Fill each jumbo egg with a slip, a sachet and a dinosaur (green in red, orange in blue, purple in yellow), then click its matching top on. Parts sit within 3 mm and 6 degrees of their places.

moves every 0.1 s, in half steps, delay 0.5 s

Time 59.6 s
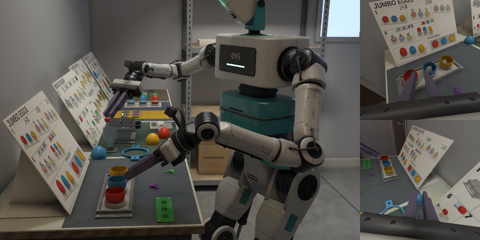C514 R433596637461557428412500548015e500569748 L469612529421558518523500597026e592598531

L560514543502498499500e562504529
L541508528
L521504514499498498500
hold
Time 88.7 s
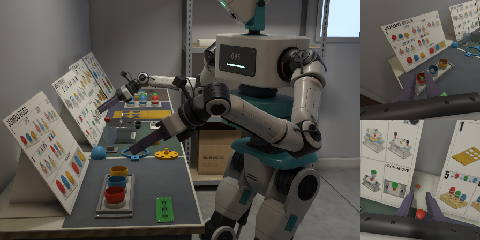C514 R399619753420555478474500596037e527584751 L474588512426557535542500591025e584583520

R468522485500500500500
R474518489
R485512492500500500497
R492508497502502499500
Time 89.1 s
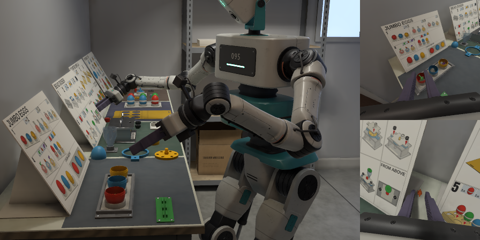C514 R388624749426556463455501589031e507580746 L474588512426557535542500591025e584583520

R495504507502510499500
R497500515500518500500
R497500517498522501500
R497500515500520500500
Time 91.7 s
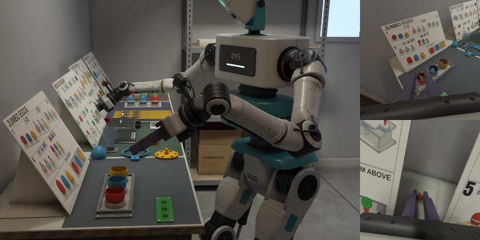C514 R378631749421556476471500596020e503582742 L474588512426557535542500591025e584583520

R507468501
R503486501
hold
hold
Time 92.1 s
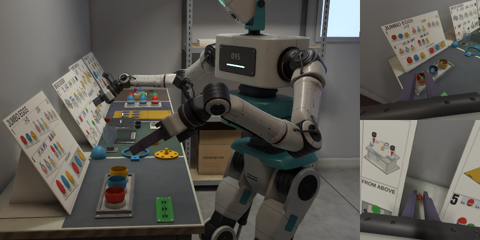C514 R380619750421556476471500596020e505578746 L474588512426557535542500591025e584583520

hold
R526498507
R556494517
R579492523
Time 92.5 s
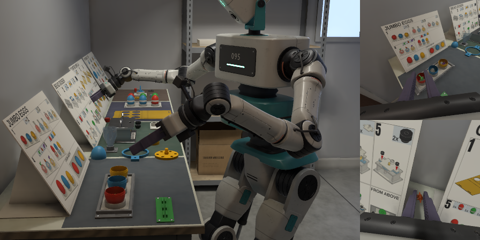C514 R381613750421556476471500596020e508575749 L474588512426557535542500591025e584583520

R592488523498498501500
R596486503501494502500
R589484473503490501500
R559486434504486500500
R525490404504482500500
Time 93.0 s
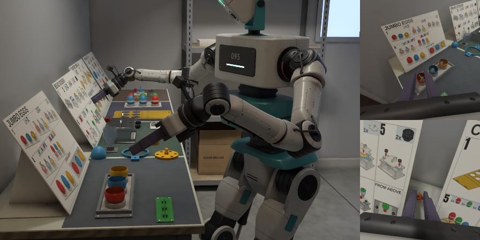C514 R387612751421556476471500596020e514576751 L474588512426557535542500591025e584583520

R505494390503480501500
R497494389504480503500
R496494390505480502500
R498496391504482500500
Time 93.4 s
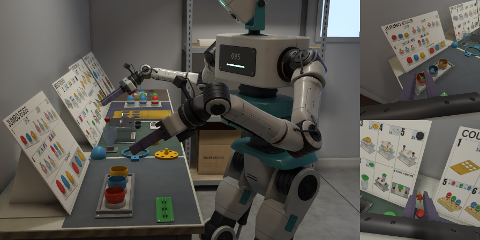C514 R407609751421556474468499595020e533581753 L474588512426557535542500591025e584583520

R500496390503482501500
R503498391504482503500
R506498392505482502500
R508500393504482500500
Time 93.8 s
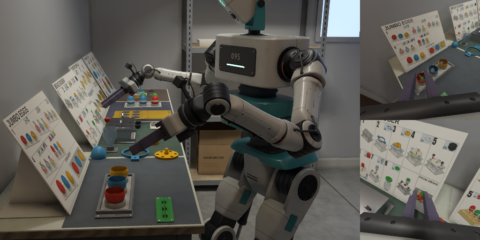C514 R410608732424556467457495590020e535581753 L474588512426557535542500591025e584583520

R510500392503482501500
R510500392504482503500
R511500393505482502500
R510500392503484501500
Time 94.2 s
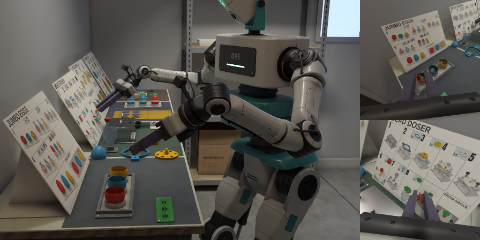C514 R410607705429557458444491582020e529579754 L474588512426557535542500591025e584583520

R512500391503484501500
R515500393504482500500
R516498395505482502500
R519500396504482503500
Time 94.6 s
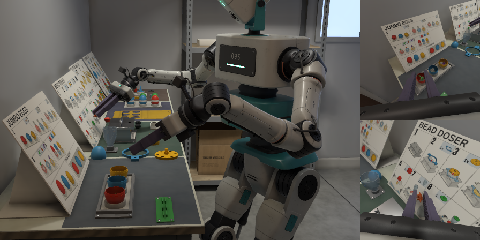C514 R412607681435558451434487574020e519577753 L474588512426557535542500591025e584583520

R521500395503482501500
R524500393503482501500
R528500392503482501500
R531500392504484500500
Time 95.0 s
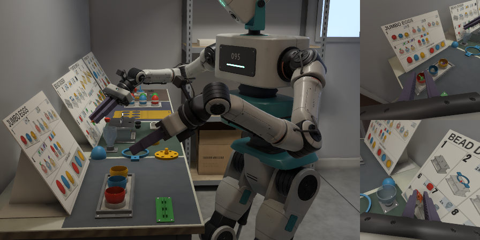C514 R414607657441560446425484564020e504571749 L474588512426557535542500591025e584583520

R530500395505484502500
R531500397504482503500
R532500399503482501500
R532500399504484500500
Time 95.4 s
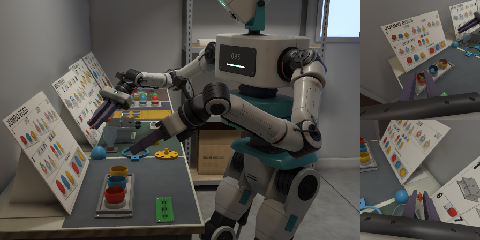C514 R419607633447561440418481554020e493579736 L474588512426557535542500591025e584583520

R532500396505484502500
R535500397504484503500
R539502400503482501500
R540502401503482501500
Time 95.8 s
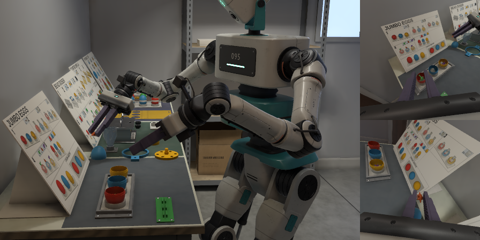C514 R425607610455563436412478542020e486588718 L474588512426557535542500591025e584583520

R542504402505484502500
R542506402505484502500
R545506403503482501500
R546504405503484501500
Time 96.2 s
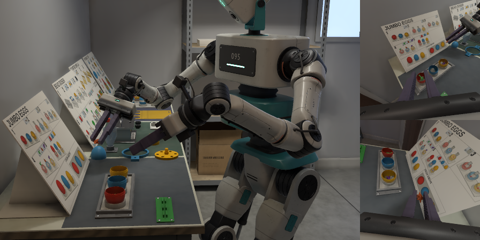C514 R432607587462565434407476530020e480591698 L474588512426557535542500591025e584583520

R547506407504484503500
R546510409504484503500
R534524431503488501500e521492440
R523538457502492499500e522504464
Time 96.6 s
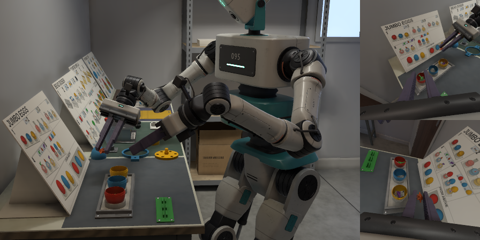C514 R442608565471567432405475516020e479590679 L474588512426557535542500591025e584583520

R511544481500496500500
R502538495500498500508
R500522500500500500500
hold
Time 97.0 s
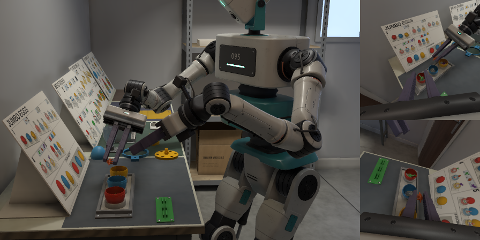C514 R452610544479569431404473503020e480586661 L474588512426557535542500591025e584583520

hold
hold
hold
hold
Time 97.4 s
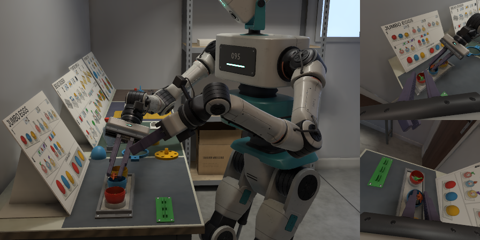C514 R455619538482570431404473499020e484587656 L474588512426557535542500591025e584582520

R498478501
R498454505
R491444522499502498500
R482450545499502498540
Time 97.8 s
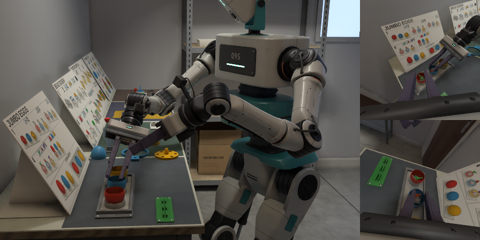C514 R455619538481570431404473499028e484587656 L474588512426557535542500591025e584582520

R471462571498502496540
R464476588498504496540
R464482597498504496540
R467484598497504495531e492512585
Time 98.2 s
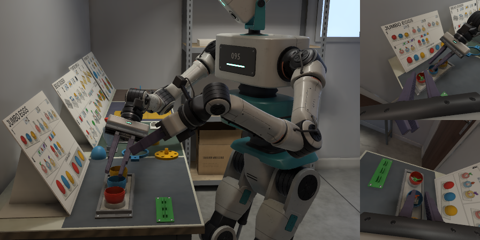C514 R455614538481569431404473499028e483586656 L474588512426557535542500591025e584582520

R470486600497504495500
R476490602497504495500
R481492604497506495500
R488494605497506495500
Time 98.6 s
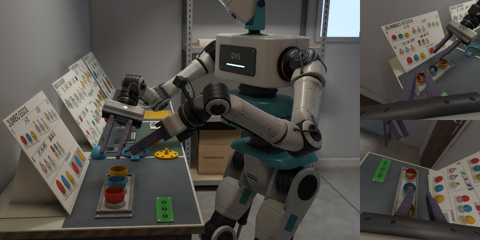C514 R449605553481569430403475502049e478585668 L474588512426557535542500591025e584582520

R495496606498504496500
R498498606498504496500
R501498607499504494500
R502500606497504495500e536476603
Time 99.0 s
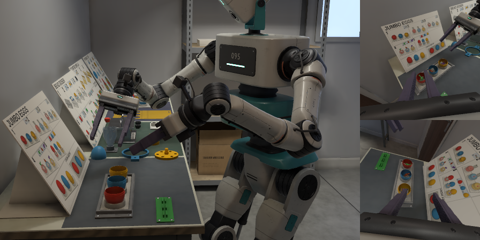C514 R442602575481568429403478506080e476587688 L474588512426557535542500591025e584582520

R507502606497506495500e546468604
R511504602497506495500
R514504585497504495500
R516506566498502496500e538434575
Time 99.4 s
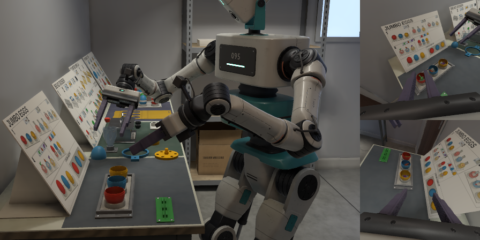C514 R441601598479567428402481511080e480586711 L474588512426557535542500591025e584582520

R516508557498502496500e535436561
R517508556498504496500e544470543
R522508556498504496500e565526530
R525510562498504496500e576554517
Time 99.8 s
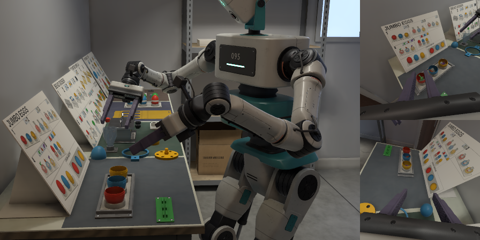C514 R443601622479566428402485515080e490578734 L474588512426557535542500591025e584582520

R526512570500504496500e583554514
R535518581500504496500e600552512
R544522590497506495500
R551526591497506495500
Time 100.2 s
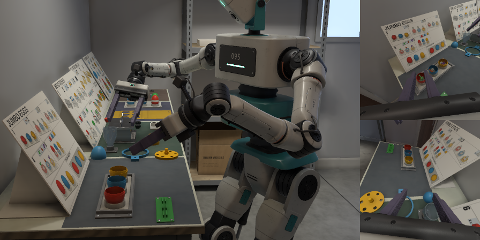C514 R446602635479565427402488518080e499567748 L474588512426557535542500591025e584583520

R554530589499506494500
R559532585498506492500
R560536579496506493500
R563538576496506493500e610510469
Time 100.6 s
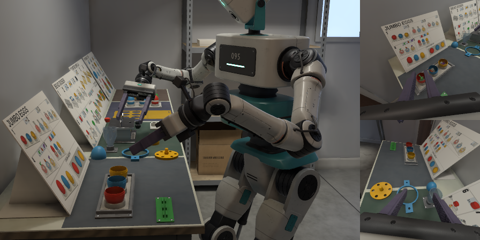C514 R453604651478565427403490521080e519579752 L474588512426557535542500591025e584583520

R560536566497506495500e592520456
R547530548497504495500e567520459
R532522528e538516469
R515512512e516510483
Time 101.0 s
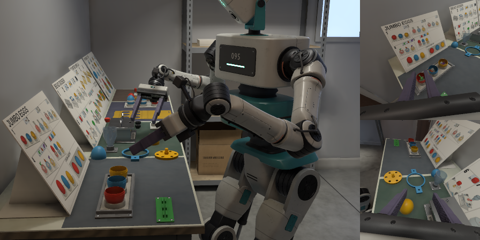C514 R465610670477564426403495526080e546585750 L474588512426557535542500591025e584583520

Re502506495
hold
hold
R495512480
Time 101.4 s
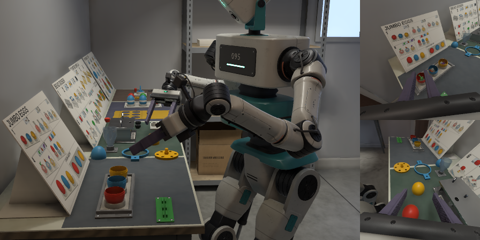C514 R477617685476563426405499530080e567588742 L474588512426557535542500591025e584583520

R485524458
R480528447
R480530443
R484530446
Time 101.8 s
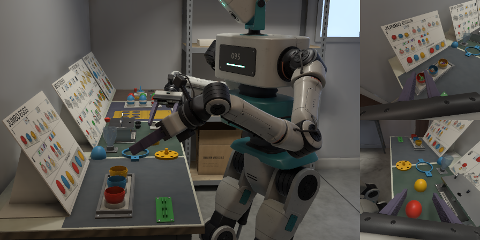C514 R479618686476563426405500530080e569590740 L474588512426557535542500591025e584583520

R484528452
R487522462500502500500
R490518471
R494514483
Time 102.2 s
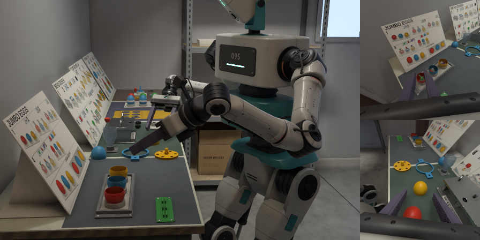C514 R476623679477563426405500530080e565593739 L474588512426557535542500591025e584583520

R497510495
hold
R502502499
R502500499500500500469
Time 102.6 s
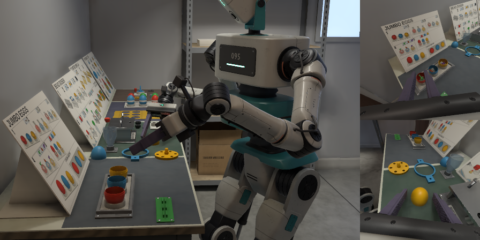C514 R473629668477563426405500530080e560597737 L474588512426557535542500591025e584582520

hold
hold
hold
hold
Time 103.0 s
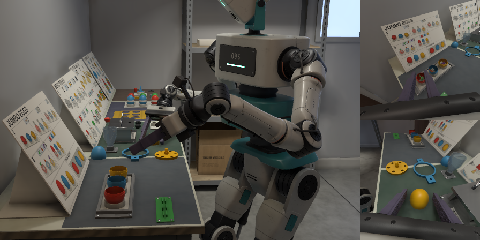C514 R472631666476563426405500530080e559598736 L474588512426557535542500591025e584582520

hold
R498498501500500500494
R500480500
R500456500
R501436506
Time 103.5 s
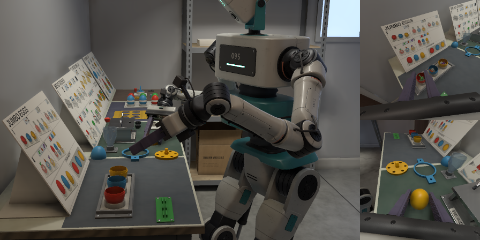C514 R472631665476563426405500530055e560598736 L474588512426557535542500591025e584583520

R503426510
R505436509
R505452509
R503474505
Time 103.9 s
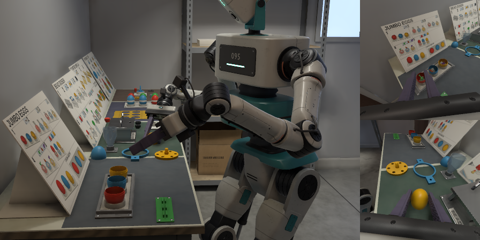C514 R472629666476563426405500530051e559598736 L474588512426557535542500591025e584583520

hold
hold
hold
R482494478500498500500
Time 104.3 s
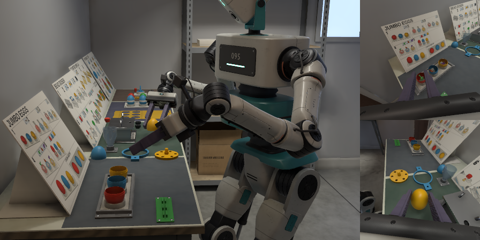C514 R472615667476563426405500531051e556595741 L474588512426557535542500591025e584583520

R465486453500496500500
R455482433502494499500
R451478417500494500500
R451478408500494500500
R455482406498494501500e382494479
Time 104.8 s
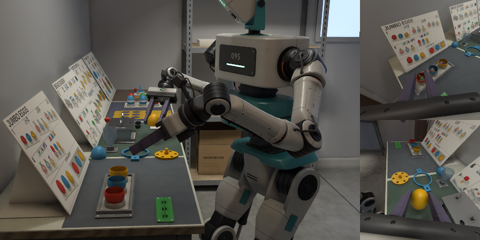C514 R473611668476563426405500530051e556594741 L474588512426557535542500591025e584583520

R457484403499496503500e391496466
R463484400499496503500e397496451
R469486399498494501500e407502437
R474490396497494499500e420512422
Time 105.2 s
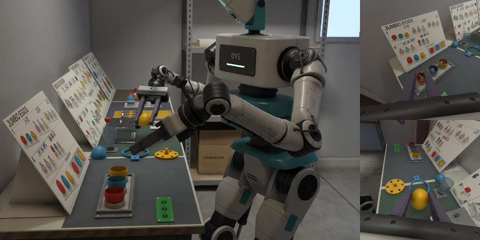C514 R464608654480563425403500526051e534594743 L474588512426557535542500591025e584582520

R481492393498494501500e432518411
R487494390498494501500
R491494390498496501500
R496496390498496501500
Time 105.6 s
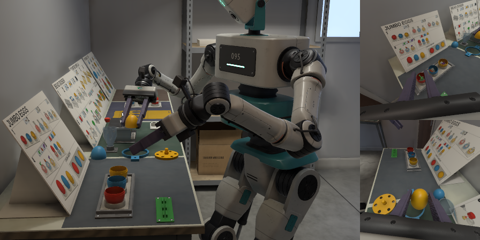C514 R454604632483564425402500522051e508592737 L474588512426557535542500591025e584582520

R503498391498494501500
R507500391498494501500
R512502391500496500500
R518504390500496500500e495502402
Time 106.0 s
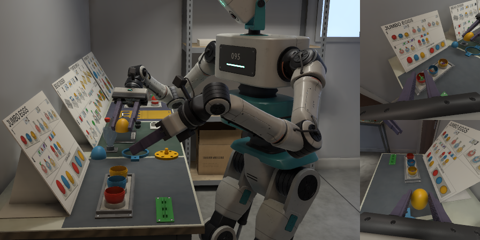C514 R449603609487563424402500517051e492595718 L474588512426557535542500591025e584583520

R523504392498494501500e501500405
R525506400e505496417
R519516427498498501500
R512524458498498501500
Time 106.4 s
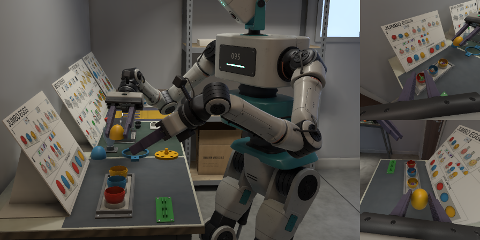C514 R449602586490563423401500513051e485596697 L474588512426557535542500591025e584583520

R509518482
hold
hold
hold
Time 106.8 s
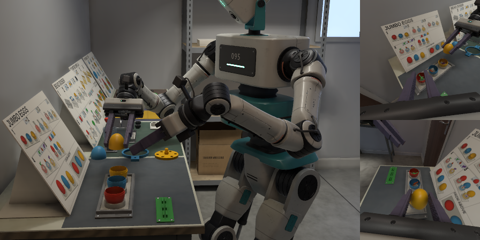C514 R453604563492563423400500510051e484595676 L474588512426557535542500591025e584583520

R499518498
R499536498
R499542498
R499538498
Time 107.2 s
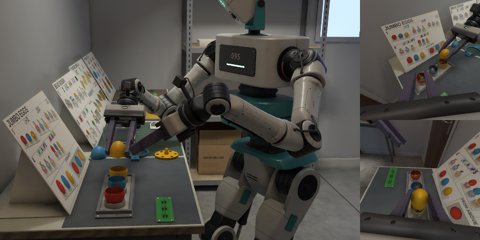C514 R455607557493563422400500509051e485596673 L474588512426557535542500591025e584583520

R500532500
R500526500
R500522500
R500522500500500500504
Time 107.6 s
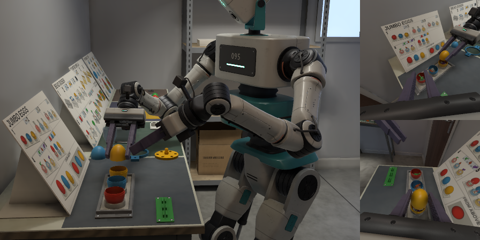C514 R455611557493563423400500509051e486597673 L474588512426557535542500591025e584583520

R500522500
R501528502
R501530502504500498504
R500526500
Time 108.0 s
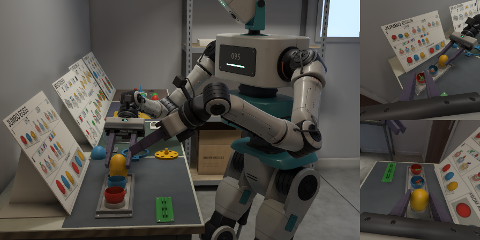C514 R454618557493563422400500509054e488599674 L474588512426557535542500591025e584583520

R501516502506500499504
R501506502
R501500502
R500494500
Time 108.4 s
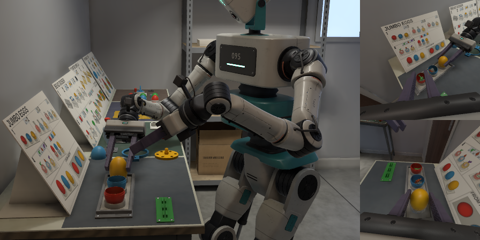C514 R454620557493561421400499509055e489600675 L475588512426557535542500591025e584583520

R500494500
hold
hold
hold
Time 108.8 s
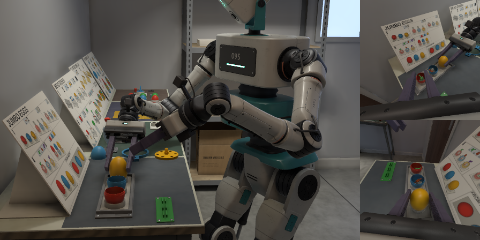C514 R454620556493562422400499509056e489600675 L474588512426557535542500591025e584583520

hold
R500496500
hold
hold
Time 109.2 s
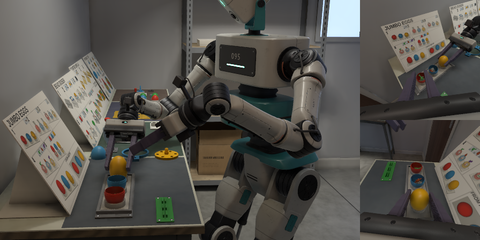C514 R454619557493563423400500509056e488599674 L474588512426557535542500591025e584583520

hold
hold
R500504500499500498490
R500510500499500498516
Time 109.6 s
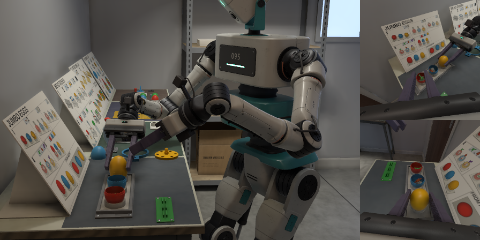C514 R454619557493563423400500509056e488599674 L474588512426557535542500591025e584583520

hold
hold
hold
hold
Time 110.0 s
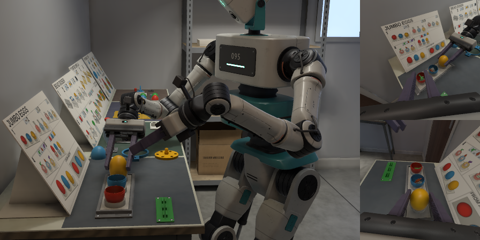C514 R454619557493563423400500509056e488599674 L474588512426557535542500591025e584583520

hold
R498498501 L497500504500500500540
R499478507 L491504527500502500540
R500458513e493494504 L482508554500504500540
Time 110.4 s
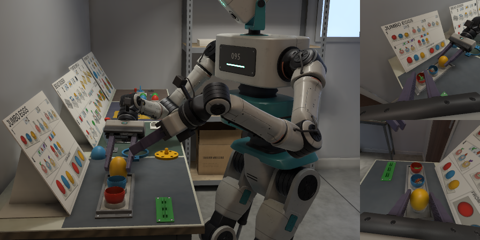C514 R454620557493563422400500509066e488599675 L474588512426557535542500591025e584583520

R499446525500502500500e492494511 L473512579501506502540
R495446538500506500500 L467516593501508502540
R485462564498510501500 L464518601501508502533
R476478589498516501500 L465520603501508502500
